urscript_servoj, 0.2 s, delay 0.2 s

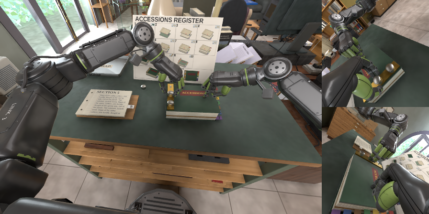R joints 65 50 -56 94 114 -61 -46, 497 -129 69, 7 35 -94, 19 92 35, 0, tips 21 44 80, 17 50 125, 6 44 75, -10 40 66, -20 34 61. L joints 89 26 -78 80 114 -75 -47, 488 20 84, 0 0 -100, 16 99 0, 27, tips 15 -26 124, 24 -68 125, 6 -68 126, -10 -40 66, -22 -39 59. Torso joints 327. Base. Head 7 49. Camera 98 10 433, 65 8 -75, 12 -99 0
servoj([1.1367, 0.8780, -0.9799, 1.6460, 1.9938, -1.0701, -0.8099]) # right
rq_move(255) # right
set_thumb([0.021, 0.044, 0.080]) # right
set_index([0.017, 0.050, 0.125]) # right
set_middle([0.006, 0.044, 0.075]) # right
set_ring([-0.010, 0.040, 0.066]) # right
set_little([-0.020, 0.034, 0.061]) # right
servoj([1.5547, 0.4542, -1.3648, 1.4003, 1.9851, -1.3079, -0.8122]) # left
rq_move(184) # left
set_thumb([0.015, -0.026, 0.124]) # left
set_index([0.024, -0.068, 0.125]) # left
set_middle([0.006, -0.068, 0.126]) # left
set_ring([-0.010, -0.040, 0.066]) # left
set_little([-0.022, -0.039, 0.059]) # left
set_torso([0.327])
set_base([0.000, 0.000, 0.0000])
set_head([0.1204, 0.8515])

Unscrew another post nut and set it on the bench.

servoj([1.1394, 0.8778, -1.0024, 1.6434, 1.9880, -1.0674, -0.8131]) # right
set_index([0.017, 0.048, 0.125]) # right
set_middle([0.006, 0.043, 0.074]) # right
servoj([1.5751, 0.2571, -1.3652, 1.0557, 2.1219, -1.6637, -1.3994]) # left
rq_move(185) # left
set_index([0.024, -0.067, 0.125]) # left
set_little([-0.021, -0.040, 0.059]) # left
set_torso([0.324])
set_base([0.000, 0.000, 0.0002])
